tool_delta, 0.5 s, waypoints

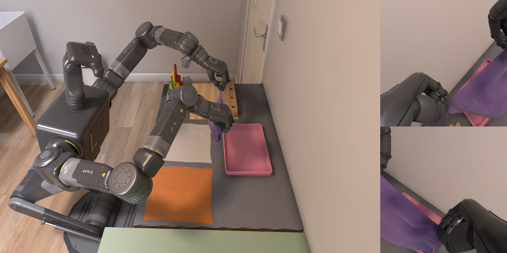R 90 655 736, 14 97 17, 99 -15 7, 0, tips 16 43 122, 19 58 125, 4 57 124, -12 53 122, -28 55 110. L 102 623 937, 18 98 3, -94 17 30, 0, tips 17 -48 122, 23 -59 126, 4 -49 123, -10 -43 56, -22 -41 51. Base. Camera 891, -2 67 74, 100 4 0

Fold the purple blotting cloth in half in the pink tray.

R497505536497533505500t503523488i501483493m500493497r500500500l500500500 L510483480506482495500t502478488i498517493m501509494r500500500l500500500 B500500500
